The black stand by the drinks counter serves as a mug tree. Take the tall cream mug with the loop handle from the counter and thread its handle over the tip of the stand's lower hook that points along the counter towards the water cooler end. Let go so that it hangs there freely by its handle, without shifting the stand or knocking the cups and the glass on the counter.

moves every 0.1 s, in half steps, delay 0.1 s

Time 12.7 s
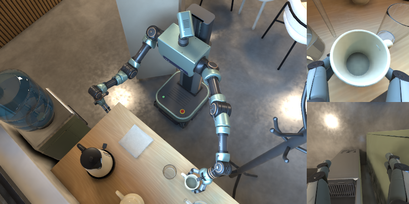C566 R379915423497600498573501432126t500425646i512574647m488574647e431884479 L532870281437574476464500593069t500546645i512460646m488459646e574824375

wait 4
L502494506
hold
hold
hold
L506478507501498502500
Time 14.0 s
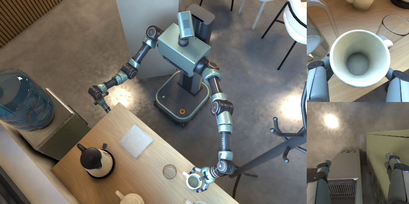C566 R379915423497600498573501432126t500425646i512574647m488574647e431884479 L536860283436573476459494591069t500546645i512460646m488459646e577819377

L526392546522474518500
L527388557523470522500
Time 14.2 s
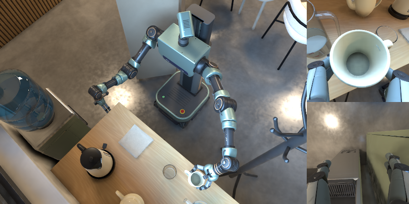C566 R379915423497600498573501432126t500425646i512574647m488574647e431884479 L538849287433570475452485586069t500545645i512460646m488459646e583812381

L527394563523468522500
L524398566523466522500
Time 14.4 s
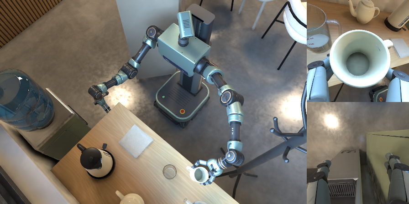C566 R379915423497600498573501432126t500425646i512574647m488574647e431884479 L540841291431568474446476581069t500545645i512460646m488459646e587808384

L524398568526462524500
L525400570524460524500
